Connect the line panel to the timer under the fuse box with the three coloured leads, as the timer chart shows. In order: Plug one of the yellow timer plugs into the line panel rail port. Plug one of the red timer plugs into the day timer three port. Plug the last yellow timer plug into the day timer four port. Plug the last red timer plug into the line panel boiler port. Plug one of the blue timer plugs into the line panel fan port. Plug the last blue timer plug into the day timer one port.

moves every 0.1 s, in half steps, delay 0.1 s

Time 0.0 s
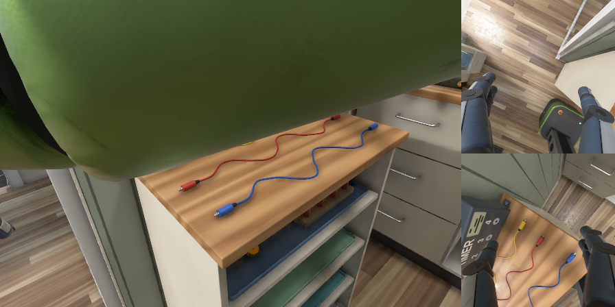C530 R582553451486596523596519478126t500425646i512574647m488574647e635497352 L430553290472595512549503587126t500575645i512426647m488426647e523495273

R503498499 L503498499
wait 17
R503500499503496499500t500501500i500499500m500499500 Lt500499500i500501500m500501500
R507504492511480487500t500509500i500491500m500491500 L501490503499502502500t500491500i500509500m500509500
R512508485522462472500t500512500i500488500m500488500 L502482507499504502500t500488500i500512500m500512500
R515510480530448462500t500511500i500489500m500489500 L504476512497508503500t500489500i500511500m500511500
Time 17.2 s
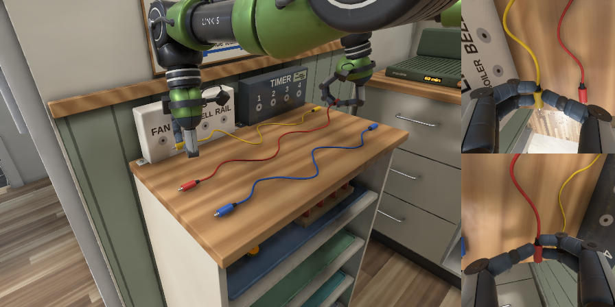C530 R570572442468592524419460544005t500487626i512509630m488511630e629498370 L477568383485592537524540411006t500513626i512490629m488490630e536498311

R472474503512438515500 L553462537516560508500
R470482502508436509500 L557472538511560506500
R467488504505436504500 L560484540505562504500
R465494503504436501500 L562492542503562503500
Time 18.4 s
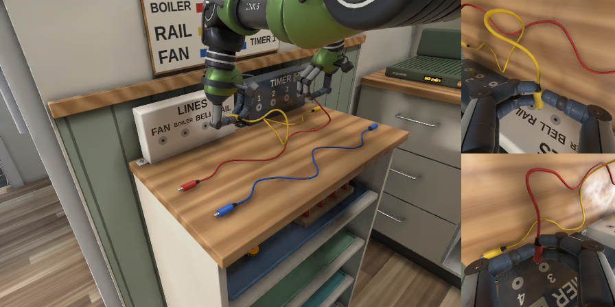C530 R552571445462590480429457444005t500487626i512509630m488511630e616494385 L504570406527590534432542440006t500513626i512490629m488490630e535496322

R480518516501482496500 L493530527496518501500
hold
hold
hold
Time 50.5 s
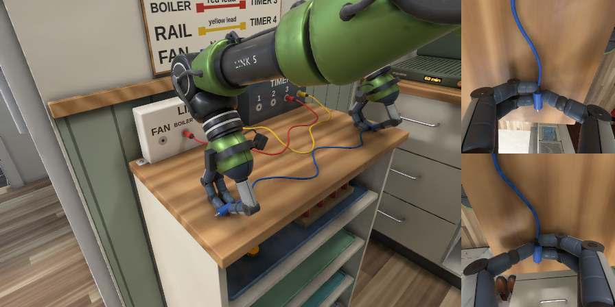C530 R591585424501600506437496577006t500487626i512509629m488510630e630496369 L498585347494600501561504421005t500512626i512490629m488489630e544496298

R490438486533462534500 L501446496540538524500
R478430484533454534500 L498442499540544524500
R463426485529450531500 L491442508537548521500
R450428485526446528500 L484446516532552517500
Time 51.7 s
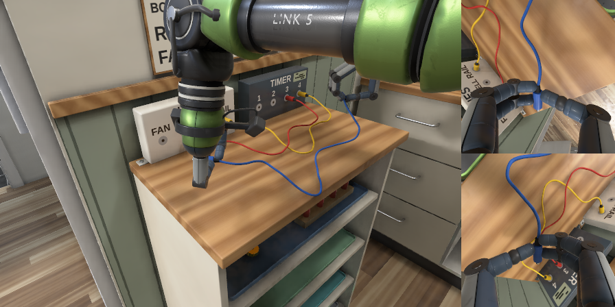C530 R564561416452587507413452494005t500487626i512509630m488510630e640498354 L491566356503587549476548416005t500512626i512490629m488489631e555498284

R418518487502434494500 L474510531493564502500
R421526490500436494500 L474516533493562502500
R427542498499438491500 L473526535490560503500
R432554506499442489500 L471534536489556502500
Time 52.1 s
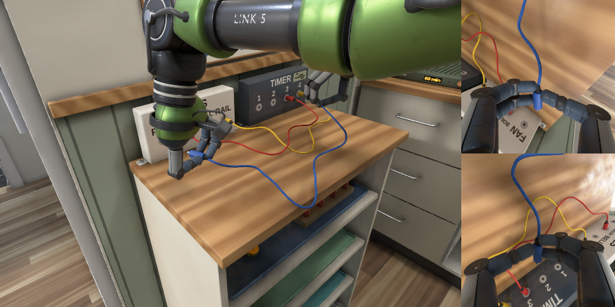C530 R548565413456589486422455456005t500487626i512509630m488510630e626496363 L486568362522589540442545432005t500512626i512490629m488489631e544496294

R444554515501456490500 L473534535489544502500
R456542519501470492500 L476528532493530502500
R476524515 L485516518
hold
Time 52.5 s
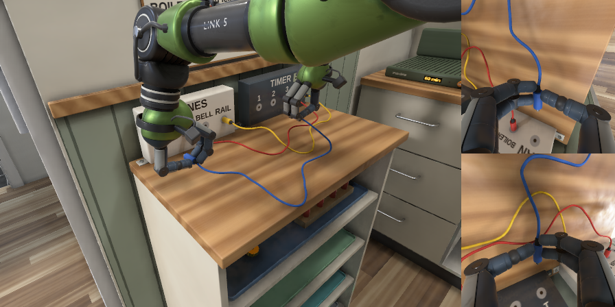C530 R539573415466591476433459438005t500487626i512509630m488510630e615492370 L481574368530591529427541446005t500512626i512490629m488489631e537493302

hold
R503498497
hold
hold
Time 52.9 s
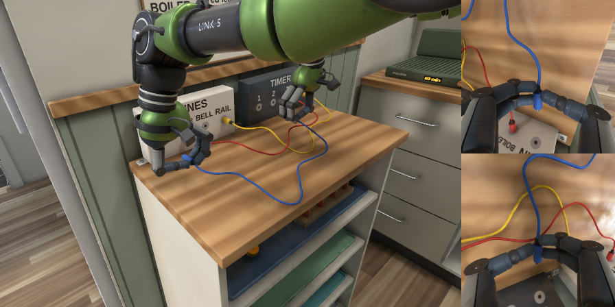C530 R537575416467591476434460437005t500487626i512509630m488510630e612490372 L481575368530591528425541447005t500512626i512490629m488489631e536493303

hold
hold
L502498501 B503500500
B513500500
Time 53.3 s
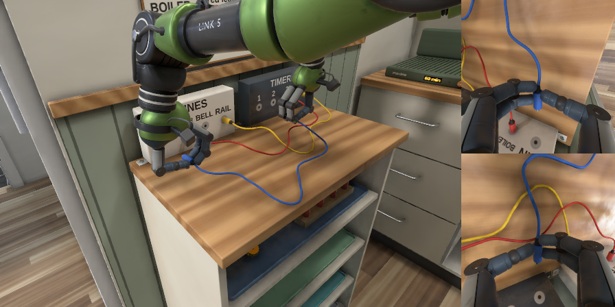C530 R537575416467591476434460437005t500487626i512509630m488510630e612490372 L480575369530591528426541447005t500512626i512490629m488489631e536493304

B525500500
B532500499
B529500499
B520500500
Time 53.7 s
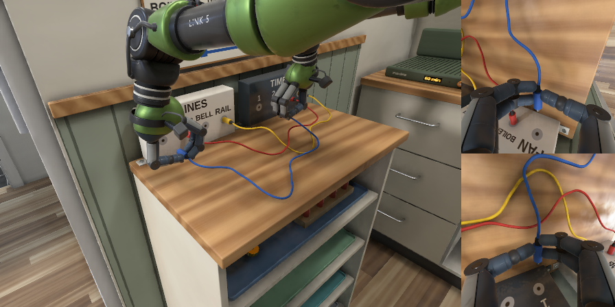C530 R532574422467591476434460437005t500487626i512509630m488510630e607490379 L476574375529591529425541447005t500512626i512490629m488489631e530493310

hold
hold
hold
hold
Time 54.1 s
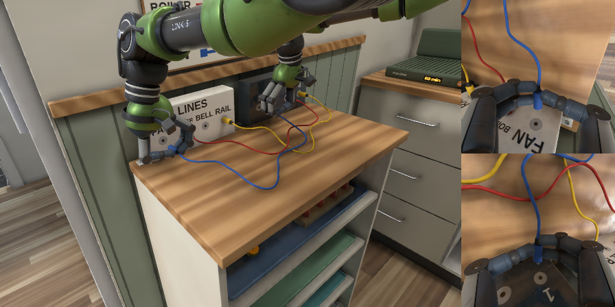C530 R528575427468591476434460437005t500487626i512509630m488510630e604491382 L471575380530591528426541447005t500512626i512490629m488489631e528493313

hold
hold
hold
hold
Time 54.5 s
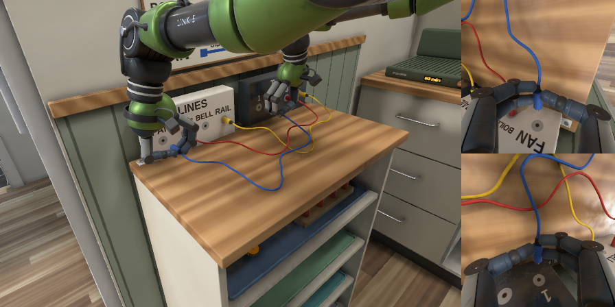C530 R529575426467591476434460437005t500487626i512509630m488510630e603490382 L472575380530591528426541447005t500512626i512490629m488489631e527493314

hold
hold
hold
hold
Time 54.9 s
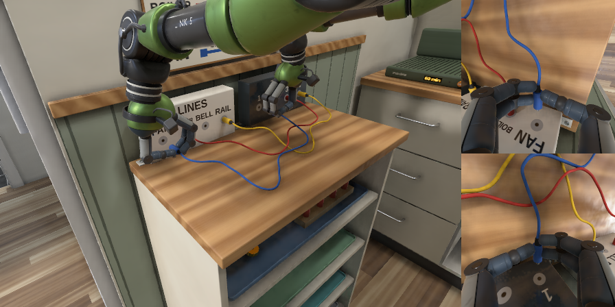C530 R529574426467591476434460437005t500487626i512509630m488510631e604490382 L472574379530591528425541447005t500512626i512490629m488489631e528493314

L499500502
hold
hold
R497496503 L499498504
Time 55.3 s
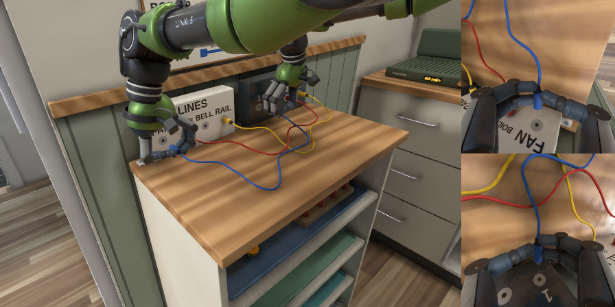C530 R528575426467591476434460437005t500487626i512509630m488510631e604490382 L472575380530591528426541447005t500512626i512490629m488489631e527493314

R491496508501500503500 L493498508500502500500
R487498514 L487498514
R485500518 L486498516498504499500
R489500513502500501500 L490498511
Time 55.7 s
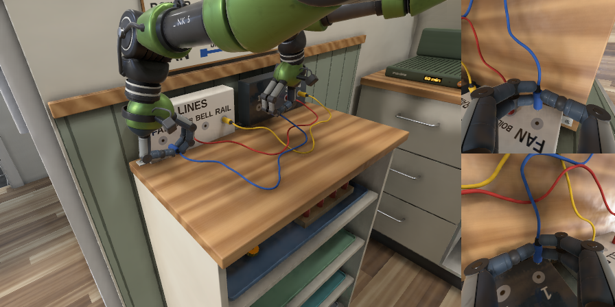C530 R527574428467591476434459437005t500487626i512509630m488510631e602489383 L471575381530591528425541448005t500511626i512490629m488489631e526492316

hold
hold
hold
hold
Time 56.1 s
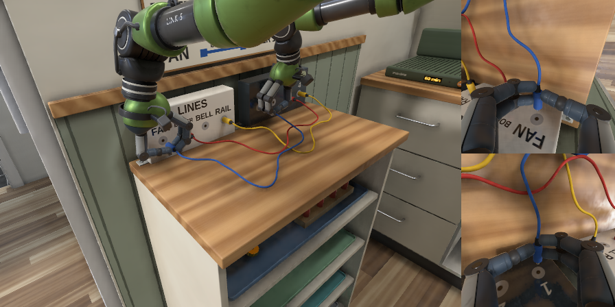C530 R525575430466591477434460436005t500487626i512509630m488510631e601488385 L469575382531591527425541448005t500511626i512490629m488489631e524491318

hold
hold
hold
hold
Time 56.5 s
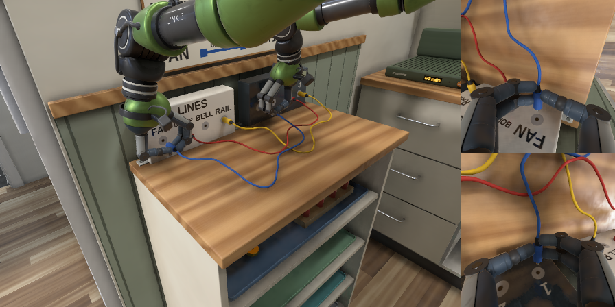C530 R526575429466591477434460436005t500487626i512509630m488510631e601488385 L469575382531591527425541448005t500511626i512490629m488488631e524491318

hold
L503498499
hold
R499496504498498499500 L498498506503500503500
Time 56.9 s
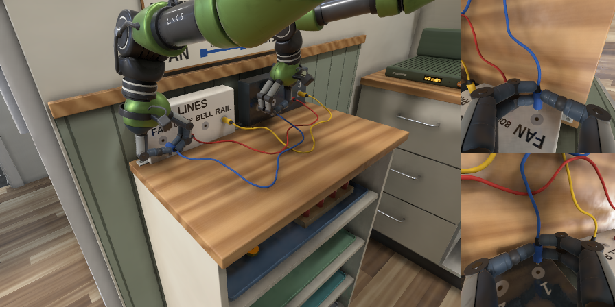C530 R525575429466591477434460436005t500487626i512509630m488510631e601488385 L469575382531591527425541448005t500511626i512490629m488488631e524491318

R494494513498496499500 L494498513507500504500
R487494519498496499500 L490498518
R487496519 L487498519503498503500
R488496517 L488498517
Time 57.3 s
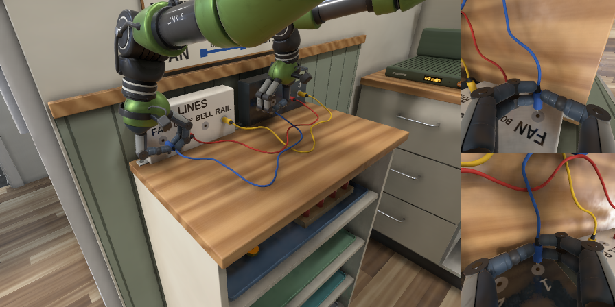C530 R524574431467591475435459436005t500487626i512509630m488510631e598487387 L468575384529591529424541449005t500511626i512490629m488488631e523490318

R492498512 L489496513
R496498507 L495496509
hold
R499496502 L499496502
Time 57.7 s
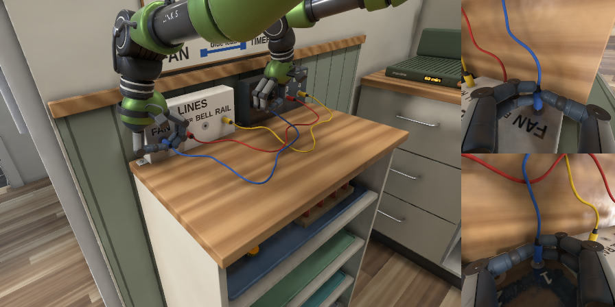C530 R522574433468591475435459435005t500487626i512509630m488510631e595484389 L466575387528591529424540449005t500512626i512490629m488489631e521489321

R499496502500500500500
hold
R499498502
hold
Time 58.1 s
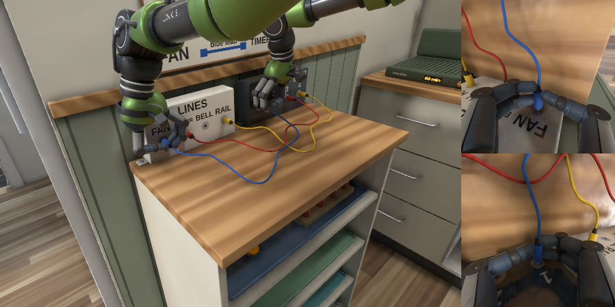C530 R522574434468591475435459435005t500487626i512509630m488510631e595484390 L466575387528591530424540449005t500512626i512490629m488489631e521489321

hold
R499498504 L499496504
R496500505 L496496505
R496500507 L494496506
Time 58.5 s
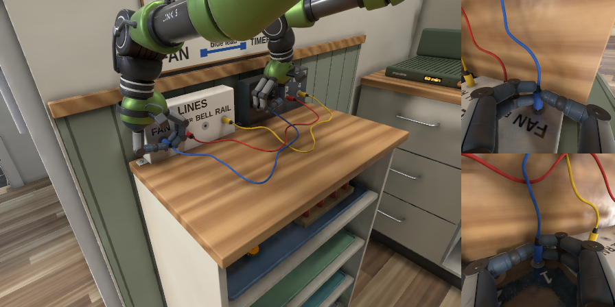C530 R522574434468591475435459435005t500487626i512509630m488510631e595484390 L466575387528591530424540449005t500512626i512490629m488489631e521489321

R492498510 L492496510
R492498512 L490494511
R488496515 L488494515
R488496515 L488496515
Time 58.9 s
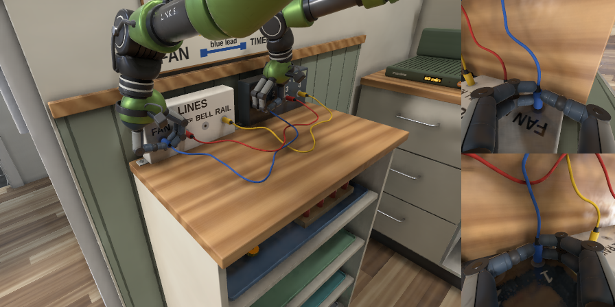C530 R522575434468591475435459435005t500487626i512509630m488511631e593483391 L465575387528591529424540449005t500511626i512490629m488489631e520488322

R488496517 L488496517
R492496512 L489494513
L492492510
R496494507 L496492505
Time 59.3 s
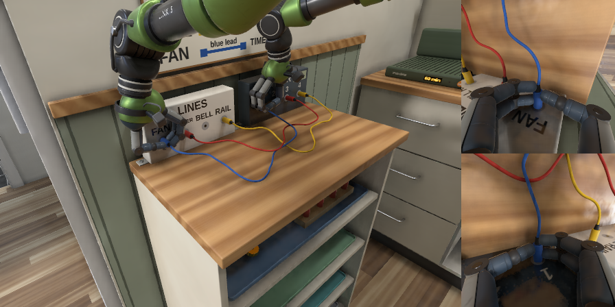C530 R521575435468591475435459436005t500488626i512509630m488511631e592481392 L465575388529591529424540449005t500512626i512490629m488489631e519487323

R499496502 L499494502
R503496499 L503494499
R506498496 L506496496
R506498496
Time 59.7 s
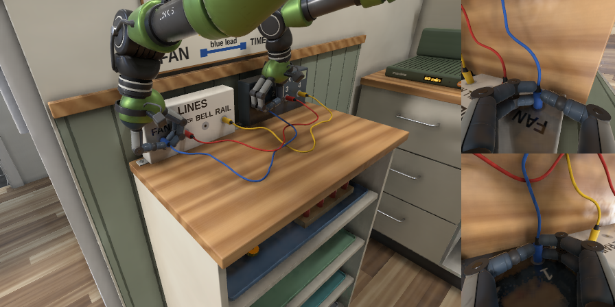C530 R521575435468591475435459436005t500488626i512509630m488510631e593483391 L465575388528591530424540449005t500512626i512490629m488489631e520488322

hold
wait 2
L503496497
R506498496
R508498494
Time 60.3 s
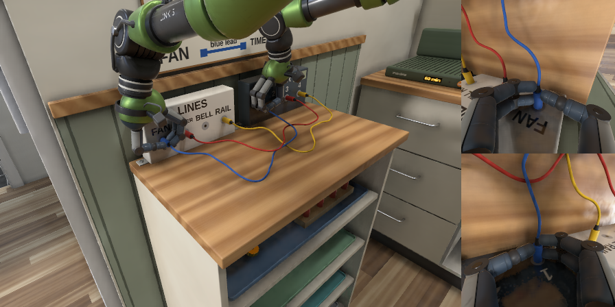C530 R521574435468591475435459435005t500487626i512509630m488510631e594483391 L465575388528591530424540449005t500512626i512490629m488489631e520488322

hold
hold
R508498494
hold
hold
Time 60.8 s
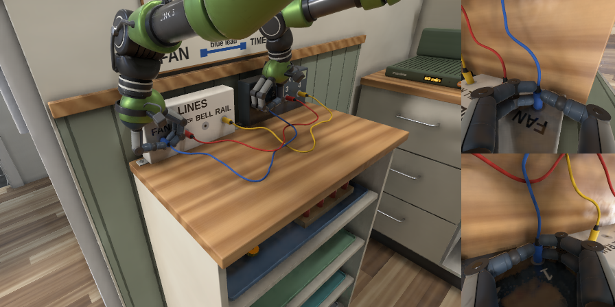C530 R521574435467591475435459435005t500487626i512509630m488510631e594484390 L465575388528591530424540449005t500512626i512490629m488489631e520488321

R508498496t500512494i500490494m500487493 Lt500489494i500510495m500513493
R508494496500502500500t500501504i500500503m500498502 L503492497t500499504i500500504m500502502
R516478495499506502500t500485513i500516510m500519512 L502476488502494501500t500515514i500483512m500482512
R527462495501514504500t500472516i500533515m500530513 L501458477504486499500t500529516i500473513m500471513
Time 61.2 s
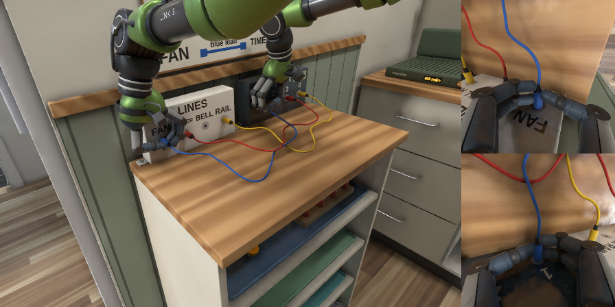C530 R521574435467591475435459436008t500486629i512510632m488512633e594484390 L465574388528591530424540449008t500513629i512489632m488488633e520488321

R534452488502528511500t500472512i500532511m500528508 L507450467510472497500t500529512i500474509m500473509
R539450479503542516500t500480506i500521505m500519503 L515450461514460496500t500520506i500480505m500482504
R553454469502550520500t500491502i500508501m500508501 L531454453516452495500m500492501
R567454464502552520500t500497501i500502500 L546456446518448496500
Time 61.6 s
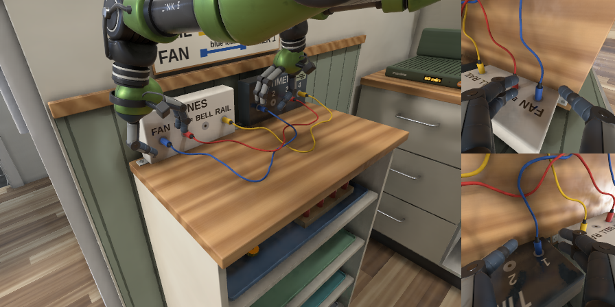C530 R527566433458589483427456448067t500457644i512542645m488541644e604490384 L466566382523589539435544439066t500542644i512460645m488459645e526492314

R588454458500548519500 L561454439518452496500t500501500
R601452458500544517500 L569454433516458497500
R603456459501536515500 L569456435514466496500
R595462465502528513500 L564462442511474498500
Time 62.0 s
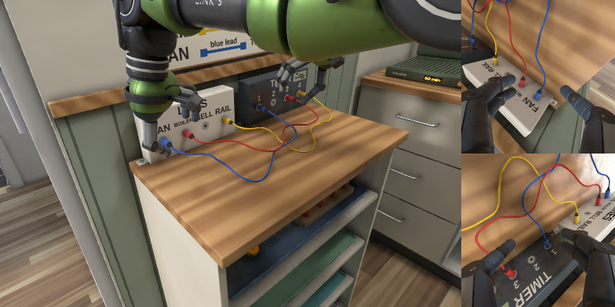C530 R542558426445584498421448469070t500456644i512543645m488543645e624497370 L476558372512584553455552428070t500544644i512457645m488457645e540498300

R577470472501520511500 L552470452510480497500
R560476480499514508500 L540478463507486498500
R536484487 L525488477
R519494494499504502500 L512494489503496499500
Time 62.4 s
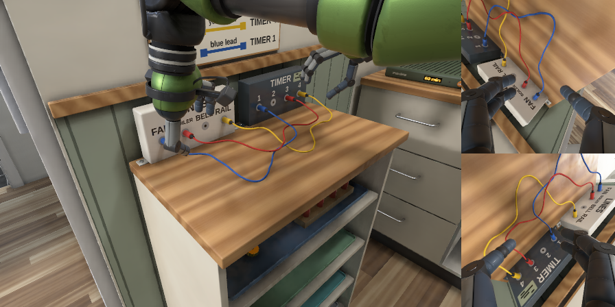C530 R555552422440580505421443479070t500456644i512543645m488543645e639498358 L485553364506580559464557426070t500544644i512457645m488457645e554498288

hold
R503500499
hold
hold
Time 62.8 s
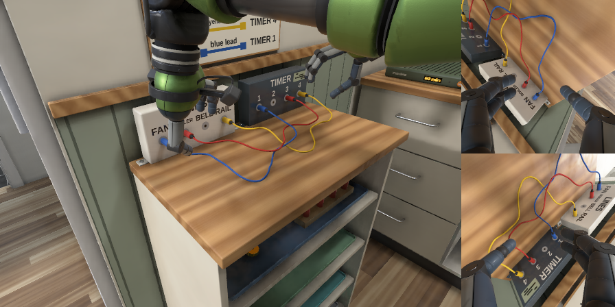C530 R556552422440580505421442480070t500456644i512543645m488543645e640498357 L485552364506580560465557426070t500544644i512457645m488457645e554498288

hold
R501500498 L503500497
R498500499
hold
L501498498
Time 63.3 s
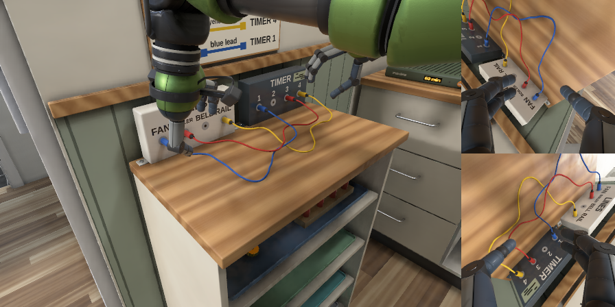C530 R556552421440580505421442480070t500456644i512543645m488543645e639498357 L485553363506580560465558426070t500544644i512457645m488457645e554498287

hold
hold
hold
hold
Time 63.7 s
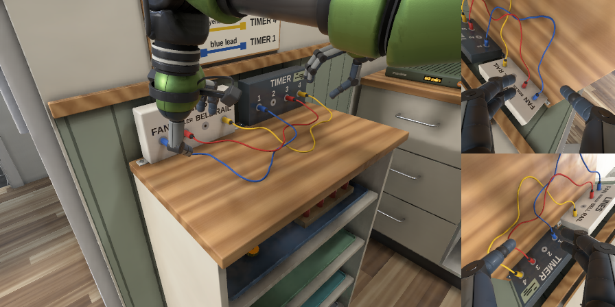C530 R555552422440580505421442480070t500456644i512543645m488543645e639498357 L485552363506580560465557426070t500544644i512457645m488457645e554498287

hold
hold
hold
hold
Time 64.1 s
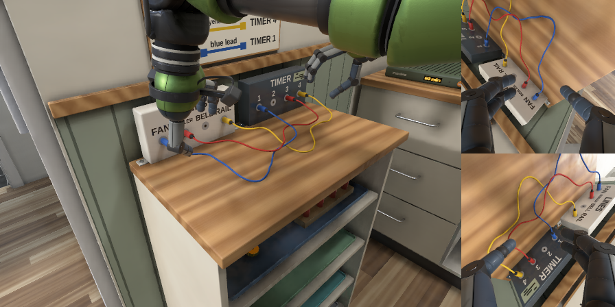C530 R555552422440580505421442480070t500456644i512543645m488543645e639498357 L485552363506580560465557426070t500544644i512457645m488457645e554498287

done
